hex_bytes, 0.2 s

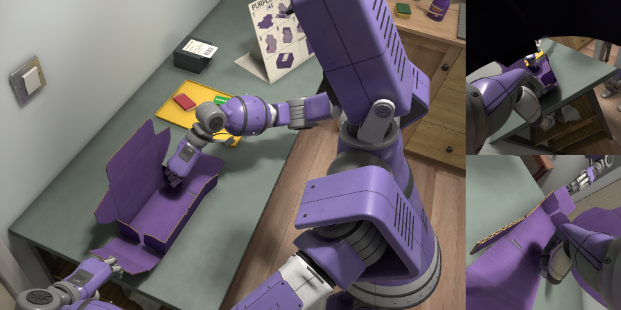R -91 960 739, -32 94 14, -41 -1 -91, 0, tips 16 36 106, 19 50 107, 6 45 62, -10 44 55. L -206 885 371, 7 98 16, -37 18 -91, 57, tips 15 -11 125, 23 -83 125, 6 -83 125, -10 -40 66. Base. Camera 994, 6 75 66, 100 -8 0

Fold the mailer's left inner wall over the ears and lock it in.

800800800800800800FFF80080080080080080080080080080080080076074F86E80080B84767E800800800800800800800800800800800800800800800
